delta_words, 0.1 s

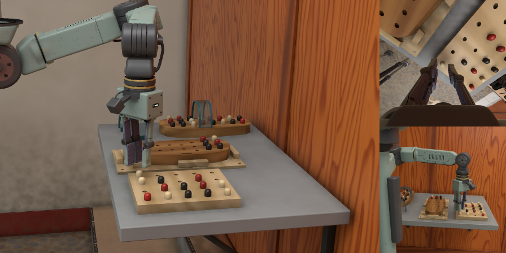R -94 401 1101, 0 100 0, 80 0 -60, 24. Camera 465, 1 29 96, 100 -3 0

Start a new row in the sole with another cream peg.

R down 2 tipaway 0
